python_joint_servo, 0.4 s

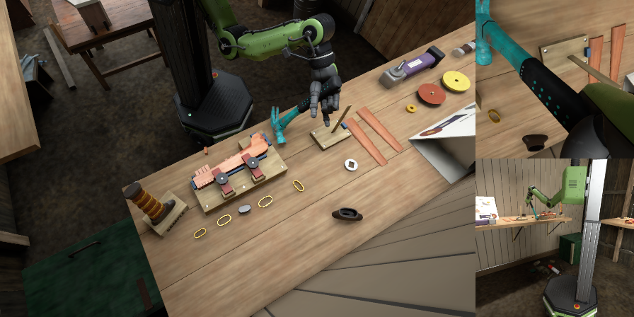R joints 48 26 78 -90 -100, 648 -482 1030, 30 -88 -36, 44 46 -77, 66, tips 16 -6 123, 15 106 124, 6 44 74, -10 40 67. Torso joints 683. Base. Camera 603 -944 1623, -18 39 -90, 92 40 -1
arm.servo_j([0.831, 0.454, 1.360, -1.578, -1.754])
arm.gripper.move(0.066)
arm.move_thumb(0.016, -0.006, 0.123)
arm.move_index(0.015, 0.106, 0.124)
arm.move_middle(0.006, 0.044, 0.074)
arm.move_ring(-0.010, 0.040, 0.067)
torso.move(0.683)
base.move(0.000, 0.000, 0.000)

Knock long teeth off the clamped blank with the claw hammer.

arm.servo_j([0.787, 0.462, 1.467, -1.601, -1.808])
arm.move_thumb(0.014, -0.006, 0.123)
arm.move_index(0.015, 0.106, 0.123)
arm.move_ring(-0.009, 0.043, 0.057)
torso.move(0.675)
